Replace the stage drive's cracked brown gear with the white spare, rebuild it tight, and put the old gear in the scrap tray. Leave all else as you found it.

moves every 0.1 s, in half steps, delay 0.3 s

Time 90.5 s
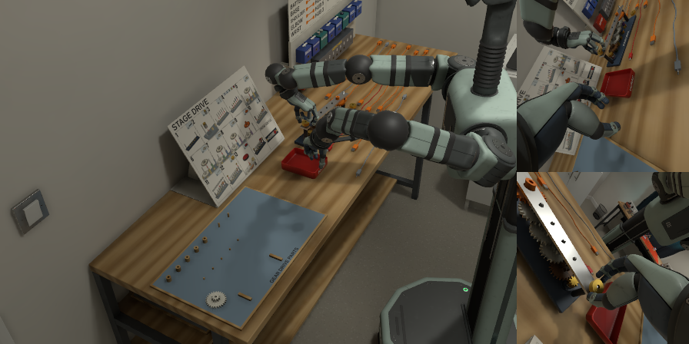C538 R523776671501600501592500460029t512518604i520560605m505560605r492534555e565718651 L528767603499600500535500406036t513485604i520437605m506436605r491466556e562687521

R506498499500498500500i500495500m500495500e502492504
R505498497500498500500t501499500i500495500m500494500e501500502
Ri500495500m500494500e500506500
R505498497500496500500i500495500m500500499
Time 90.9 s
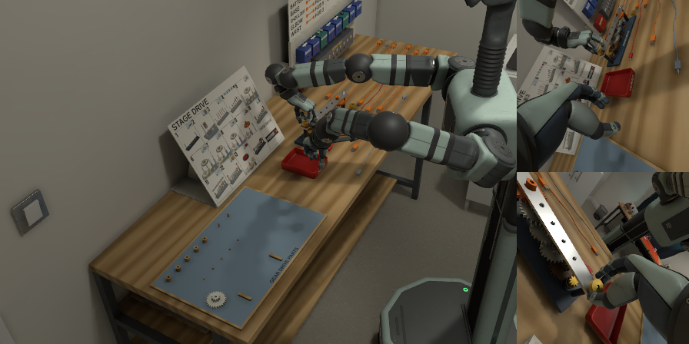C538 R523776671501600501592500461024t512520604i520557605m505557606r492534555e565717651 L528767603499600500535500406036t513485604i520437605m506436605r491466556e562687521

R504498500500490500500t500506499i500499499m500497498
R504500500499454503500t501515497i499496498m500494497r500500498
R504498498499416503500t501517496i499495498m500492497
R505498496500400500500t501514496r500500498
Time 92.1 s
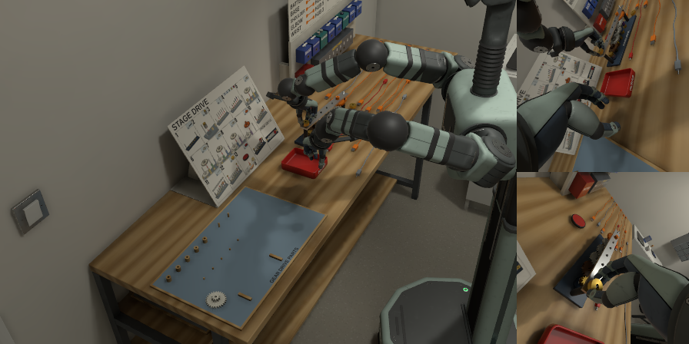C538 R523776671500600500561500579018t515522605i520552605m505552605r492534551e571693626 L528767603499600500535500406036t513485604i520437605m506436605r491466556e562687521

Re492504530
Rt496519494r500501498e490508531
Re490512529
Re490516529
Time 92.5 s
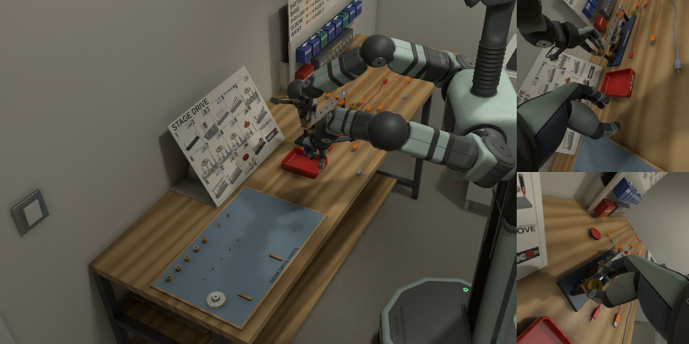C538 R523776671500600500541500591017t515523604i521552605m505552605r492535548e573690625 L528767603499600500535500406036t513485604i520437605m506436605r491466556e562687521

Re488518530
Re488520530
R505498497500494500500t495518494e490516531
R506496499500458500500e510478535
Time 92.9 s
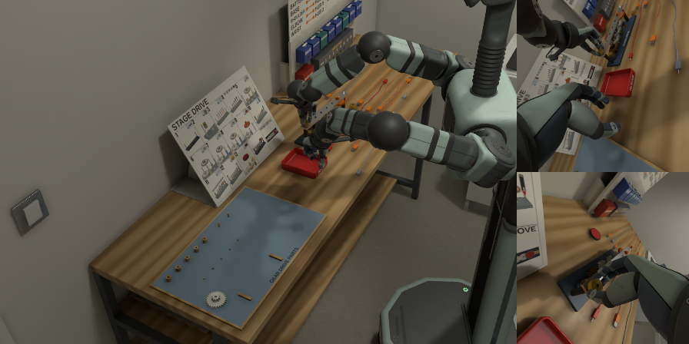C538 R523776671500600500541500591017t515523604i521552605m505552605r492536547e572690631 L528767603499600500535500406036t513485604i520437605m506436605r491466556e563687521

R506496499500420500500
R507496497500400500500
R507496497498396501500
R508496498498396501500
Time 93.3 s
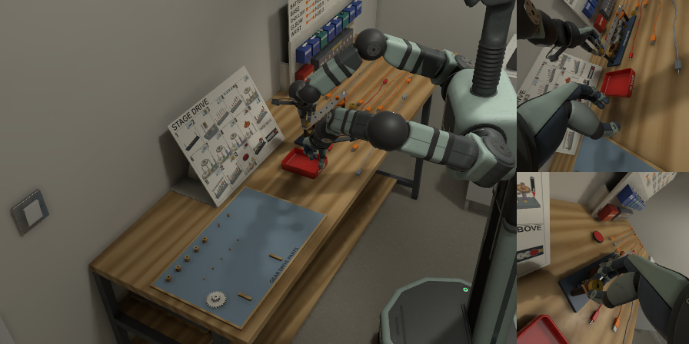C538 R523776671500600501528499596017t513523604i521552605m505553605r492536547e572689639 L528767603499600500535500406036t513485604i520437605m506436605r491466556e563687521

R508496498498394501500
R508496498500396500500
R509496500500394500500
R507498501498398501500
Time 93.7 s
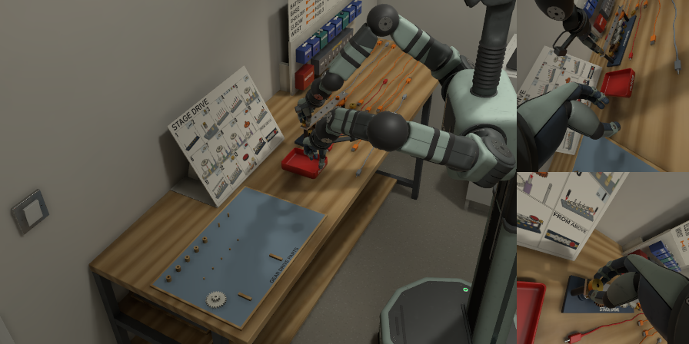C538 R523776671500600500453500588017t512523604i521553605m505553606r492536547e581676647 L528767603499600500535500406036t513485604i520437605m506436605r491466556e563687521

R507498501498396501500t500516495i497490497m500488495
R505496502500394500500
R505496502500392500500
R505496502499392498500
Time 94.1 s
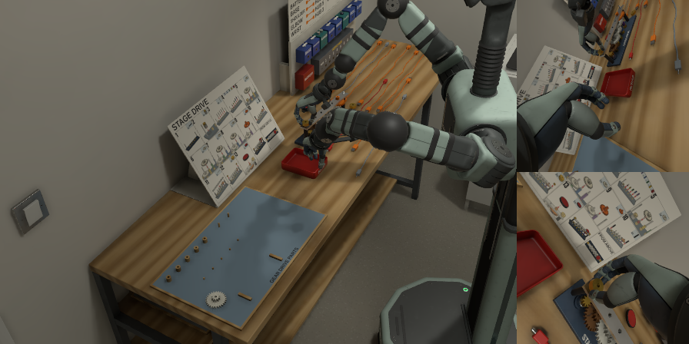C538 R523776670500600500405500531017t511524604i521553605m505554606r492536547e591671665 L528767603499600500535500406036t513485604i520437605m506436605r491466556e563687521

R504498503499394498500
R504498503500396500500
R505496502500396500500
R504498503500396500500
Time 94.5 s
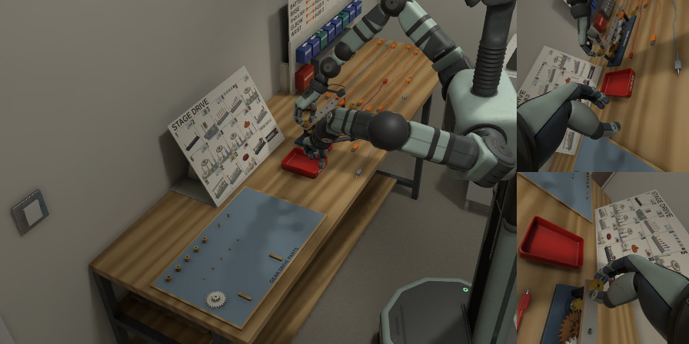C538 R523776670500600500411500454017t511524604i520553605m505555606r492536547e594678678 L528767603499600500535500406036t513485604i520437605m506436605r491466556e563687521

R503498501500394500500t502517494
R504498500500396500500
R503498501500396500500
R503498501502396499500e453600467
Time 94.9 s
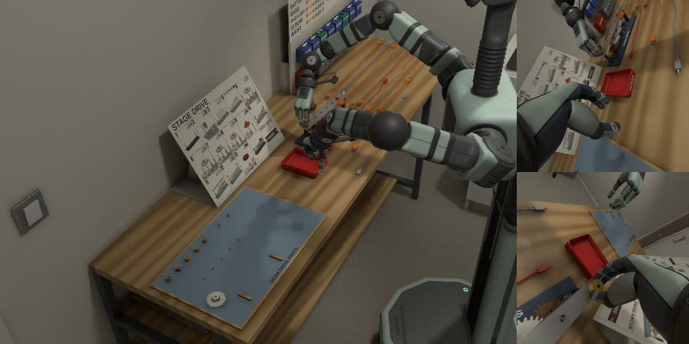C538 R524776671500600500470500405017t510523604i520553605m505554606r492536547e586691681 L528767603499600500535500406036t513485604i520437605m506436605r491466556e562687521

R504498500502396499500
R504498500502396499500e457548438
R504498498500396500500e465518430
R505498497500396500500e472494431
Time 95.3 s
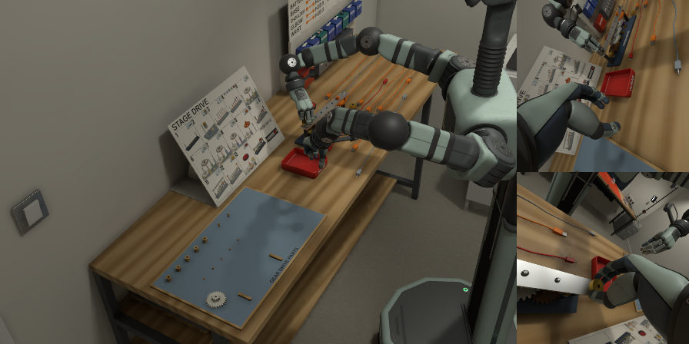C538 R524776671500600500546500411017t511524604i520553605m505554606r492536547e577711678 L528767603499600500535500406036t513485604i520437605m506436605r491466556e563687521

R505498497500402500500t501512497i499493498m500492497
R505496497502438499500t501514496i499492497m500491497e488498466
Ri499493497m501493497
Rt500516495i499492497m501492497
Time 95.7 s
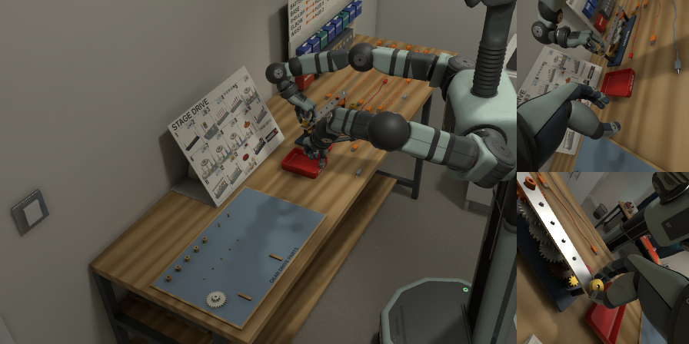C538 R524776671500600500595500469017t511523604i519552605m505553605r492536547e569715665 L528767603499600500535500406036t513485604i520437605m506436605r491466556e563688521

Rt500518494i498491497m500491496
Rt500512497i499495499m500494498
Rt500504499i499498499m500498499
Rt500499500i500500499m500501500
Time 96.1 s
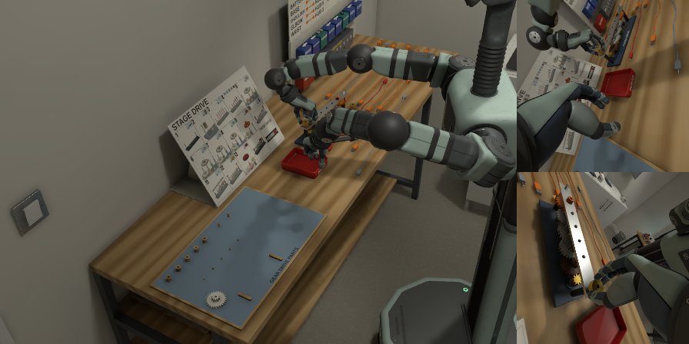C538 R524776671501600501600499496018t512522604i520552605m506553605r492536547e568714661 L528767603499600500535500406036t513485604i520437605m506436605r491466556e562687521

R504498498500502500500i500501500
R504498498500510500500m500501500
R505498497501546502500t500499500i500501500
R505498497501586502500t500497500i500502500m500503500
R504498500500606500500t500495500i500504500m500504500
R505498502500608500500i500503500
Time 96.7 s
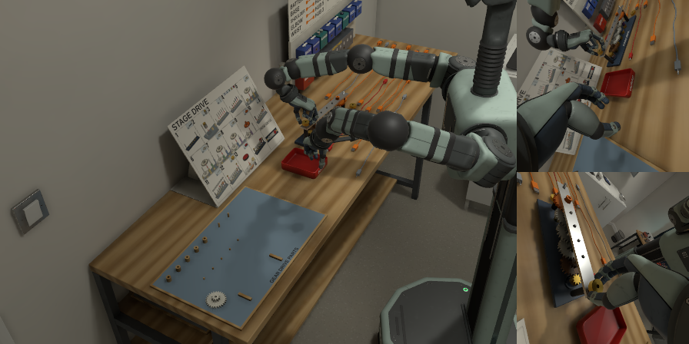C538 R523775671501600501600499493022t512520604i520554605m505555606r492536547e568715661 L528767603499600500535500406036t513485604i520437605m506436605r491466556e562687521

R504496500500610500500t500499500i500503500m500503500r500499504
R504496498498608501500t500502500i500502500
R503496496500610500500i500502500r500500505
R503498496501608502500r500499505
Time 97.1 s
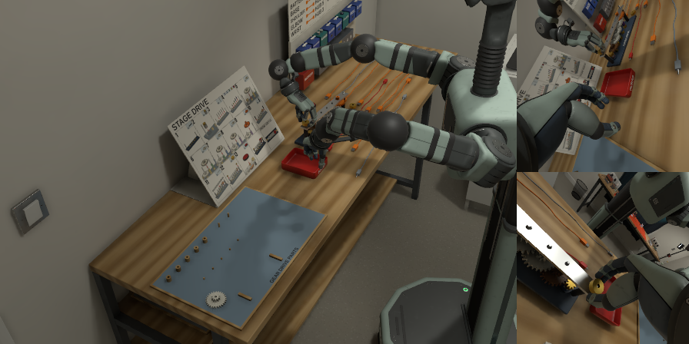C538 R524776671501600501570500428029t512516604i520557605m505558606r492536547e573709672 L528767603499600500535500406036t513485604i520437605m506436605r491466556e562687521

R503498496501608502500e574458558
R504498498501608502500r500499503
R502496499500610500500
R501498497500608500500
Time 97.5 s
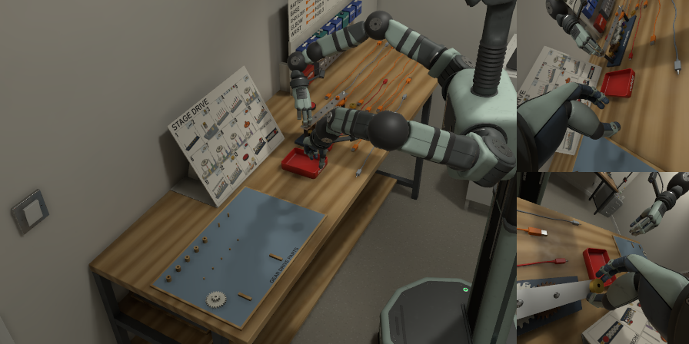C538 R524776671501600500495500400029t512518604i520560605m505560606r492535552e586696685 L528767603499600500535500406036t513485604i520437605m506436605r491466556e562687521

R501498497501610502500
R501498497501610502500
R501498497501610502500
R500498500502608499500
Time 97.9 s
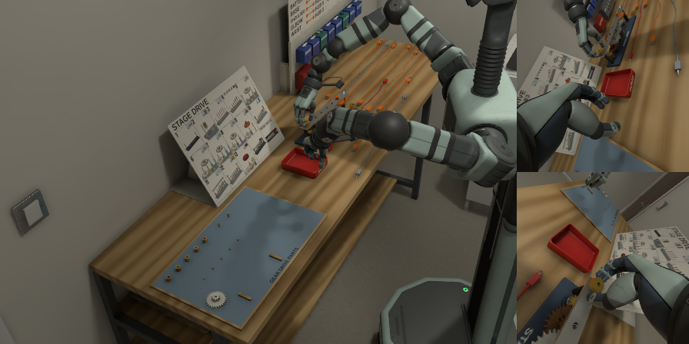C538 R524776671501600499424500435029t512518604i520560605m505561606r492534555e601690694 L528767603499600500535500406036t513485604i520437605m506436605r491466556e562687521

R500498500502608499500m500500499
R501498497501608502500e423480413
R500498496501606502500
R501498497500608500500
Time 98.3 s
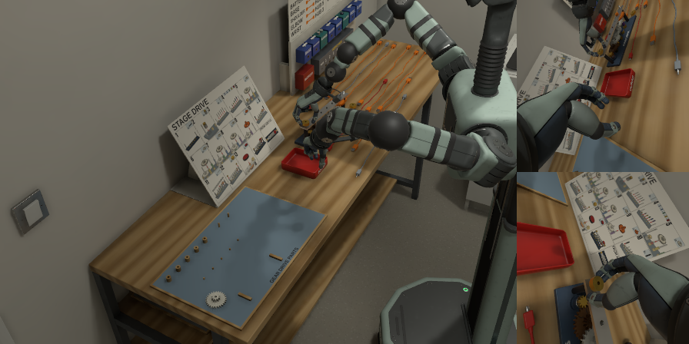C538 R524776671501600499401501510030t512518604i520560605m505561606r492534555e601684690 L528767603499600500535500406036t513485604i520437605m506436605r491466556e562687521

R501498497502610499500
R503500496502612499500e432530384
R503502496500612500500e442534373
R504500498500612500500e449546374
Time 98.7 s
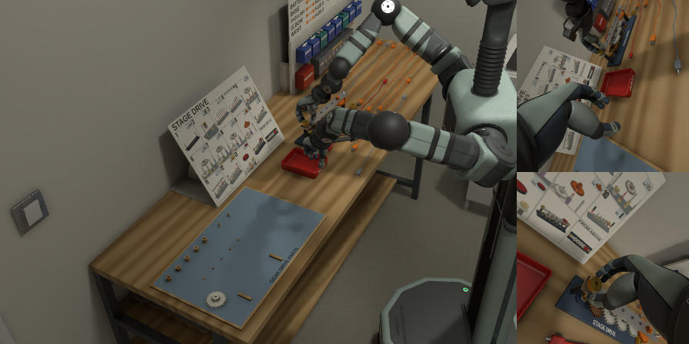C538 R524775671500600499438500578030t512518604i520560605m505560605r492534555e585682671 L528767603499600500535500406036t513485604i520437605m506436605r491466556e562687521

R502498499500604500500e456566393
R502498499500596500500
R502500499500588500500t501501500e466606434
R501502497498580501500e478596453
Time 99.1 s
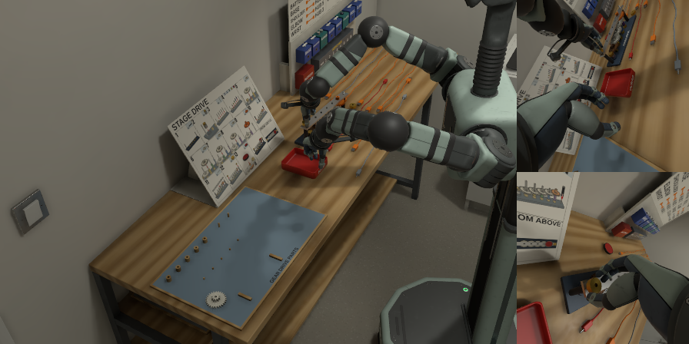C538 R524776671500600500516500599030t512518604i520560605m505560605r492534555e573688646 L528767603499600500535500406036t513485604i520437605m506436605r491466556e562687521

R501498493498576501500e483578479
R505496496500584500500e490562520
R507498501500598500500e492550557
R508500503499606498500e498540583
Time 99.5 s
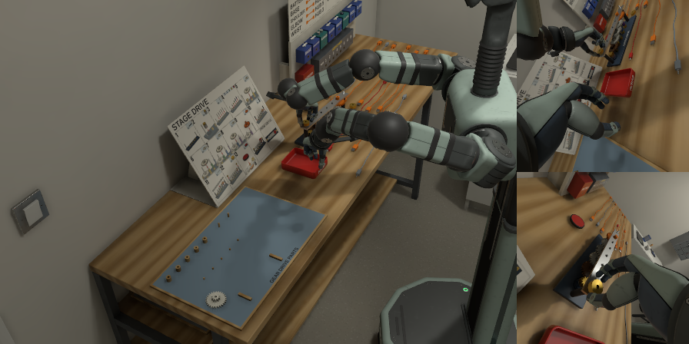C538 R523776671499600501574500567029t512518604i520560605m505560605r492534555e566707632 L528767603499600500535500406036t513485604i520437605m506436605r491466556e563687521

R507498506497610499500e501528590
R507496506498584501500e506520568
R508496503498540501500e502512532
hold
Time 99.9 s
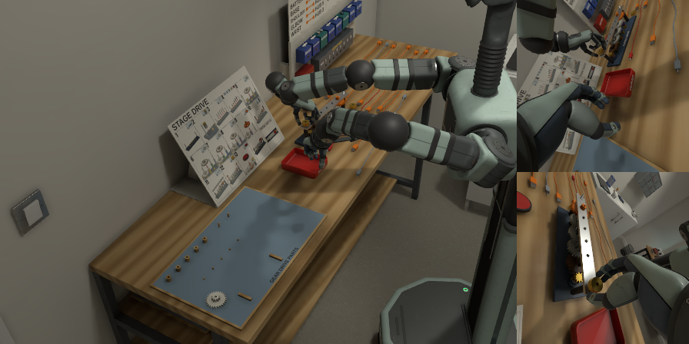C538 R523776670500600501600500505029t513519604i520560605m505560605r492534555e564717641 L528767602499600500535500406036t513485604i520437605m506436605r491466556e562687521

hold
R504496498
R504498500t500503500i500497500m500497500
Rt500505500i500496500m500496500e499498503
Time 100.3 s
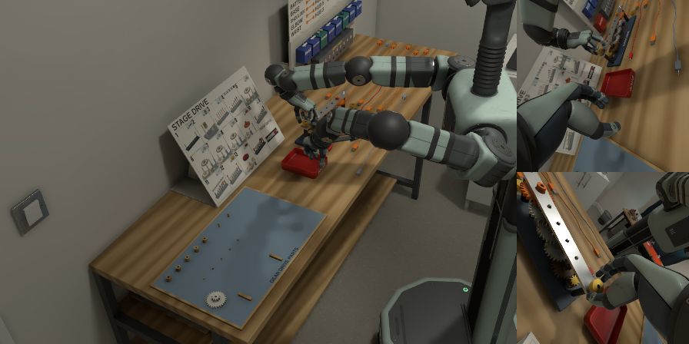C538 R523775671500600501595500468029t513519604i520560605m505560605r492534555e565719649 L528767603499600500535500406036t513485604i520437605m506436605r491466556e562687521

R506500499500498500500i500496500m500496500
Rt500499500i500496500m500496500
R505498497500498500500i500496500m500496500
R505498497500496500500i500496500m500496500
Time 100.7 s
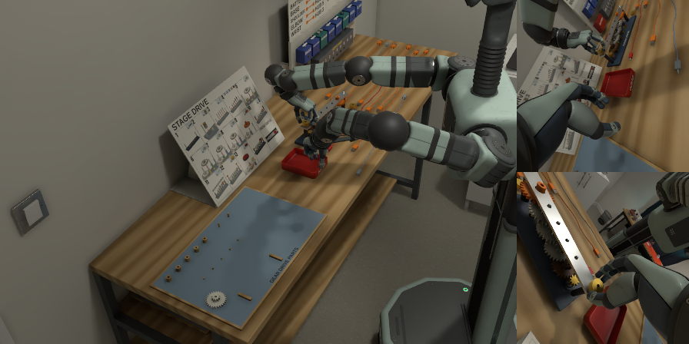C538 R523775671500600500595500468025t513520604i520558605m505558605r492534555e565718650 L528767603499600500535500406036t513485604i520437605m506436605r491466556e562687521

Ri500495500m500501500
R504498498501490502500t500504499i499499499m500499499
R504498498501454502500t501512497i499496498m500495498r500500499
R504498498500414500500t501519495i498492497m499491497r500500497
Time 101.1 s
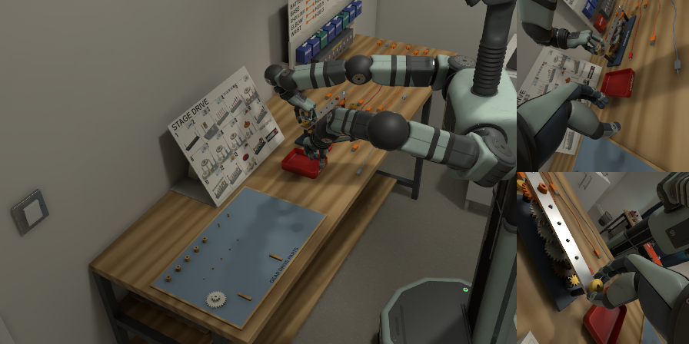C538 R523775671501600500595499470022t513519605i520554605m505555605r492534555e565718649 L528767603499600500535500406036t513485604i520437605m506436605r491466556e562687521

R505496497500394500500t501519495i499490497m499491497
R505496497500390500500
R505498497500392500500m500492497r500500498
R505498497500392500500i498490497r500500498
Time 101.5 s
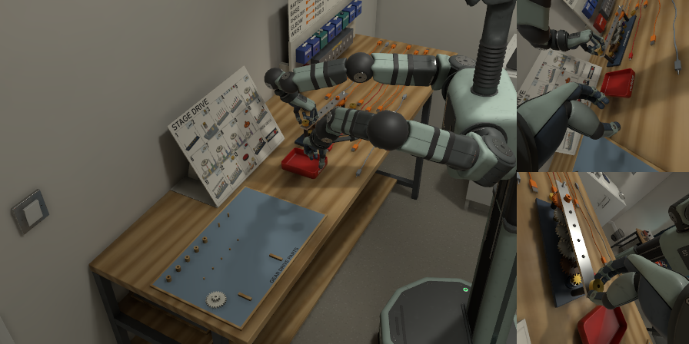C538 R523776671500600500600500502019t513522604i520553605m505554605r492534554e565712643 L528767603499600500535500406036t513485604i520437605m506436605r491466556e562687521

R505496497500392500500t499518494r500500498e537436438
R505498497500390500500
R506498499498392501500t498518494r500500498e536442483
R506498499498390501500e532436529
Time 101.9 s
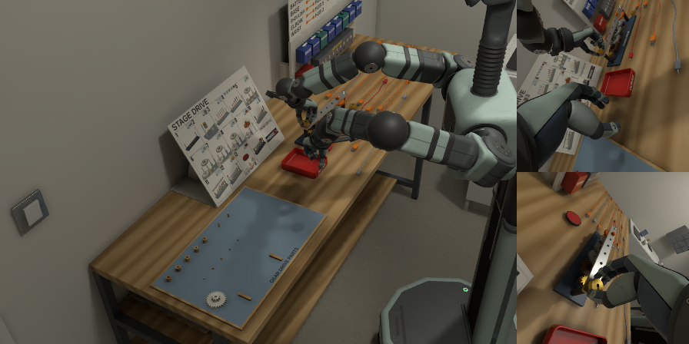C538 R523775671500600500566500575018t515522604i521553605m505553605r492534551e570695628 L528767603499600500535500406036t513485604i520437605m506436605r491466556e562687521

R504498500500390500500e528438564
R504498500500390500500t497517495i498488496r500501498e528446573
R506498499500392500500
R506498499500392500500
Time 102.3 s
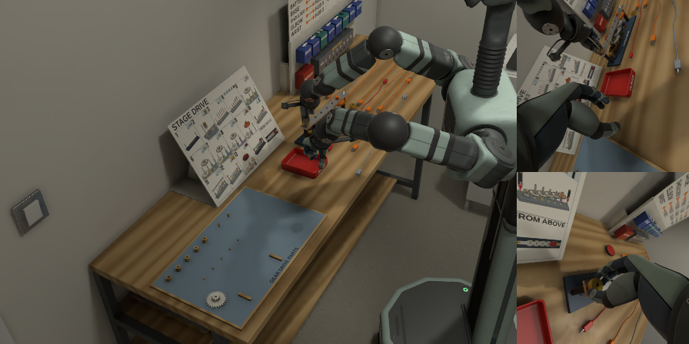C538 R523775671500600500491500600018t515523604i520554605m505553605r492534549e578681624 L528767602499600500535500406036t513485604i520437605m506436605r491466556e562687521

R506498499498392501500
R506498499498390501500m500491496r500501500
R507498501498388501500
R505498502500390500500
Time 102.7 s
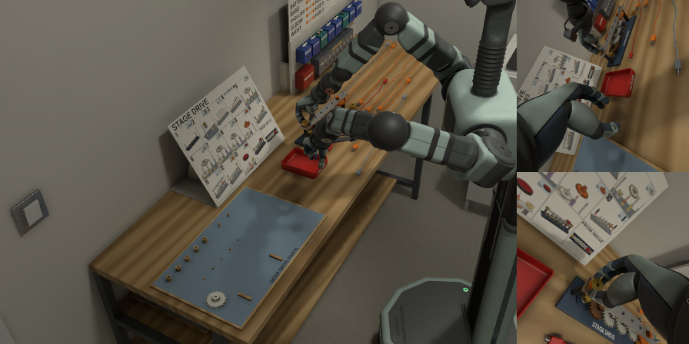C538 R523775671500600501421500561018t513524604i521554605m505554605r492535547e584671639 L528767603499600500535500406036t513485604i520437605m506436605r491466556e562687521

R504498500500390500500
R504498500499390498500
R503498501499390498500
R503498501497392499500t502517494i498490496
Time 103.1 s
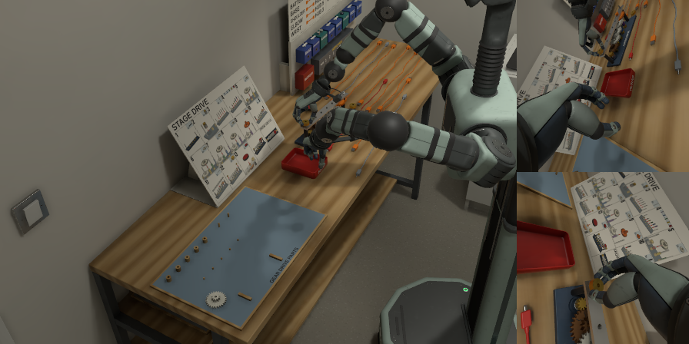C538 R523775671500600501401500484018t512524604i521554605m505554605r492536547e587672660 L528767603499600500535500406036t513485604i520437605m506436605r491466556e562687521

R504498498498392501500
R504498498500392500500
R504498498500400500500
R503498501501414502500t503519494i498491497m500492497e485606529
